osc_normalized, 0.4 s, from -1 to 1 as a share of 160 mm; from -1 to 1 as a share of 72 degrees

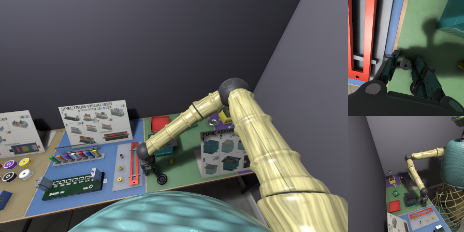R 452 185 19, -1 0 -100, 27 -96 0, 42. Base. Head 6 46. Camera 131 8 850, 69 7 -72, 10 -99 0

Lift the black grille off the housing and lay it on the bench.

[0.088, -0.021, 0.347, 0.008, -0.030, 0.000, 0.25, 0.000, 0.000, 0.000, 0.000, 0.000]
